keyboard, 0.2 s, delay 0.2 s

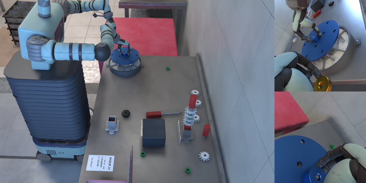R -79 981 1370, 1 100 -3, 99 -1 11, 28, tips 13 17 104, 18 58 105, 3 57 105. L -169 957 1546, 0 100 0, -61 0 79, 16, tips 13 -17 91, 15 -54 92, 5 -37 52. Base. Camera 1089, 0 69 72, 100 0 0

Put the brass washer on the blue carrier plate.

R> f10 x15 L> x16
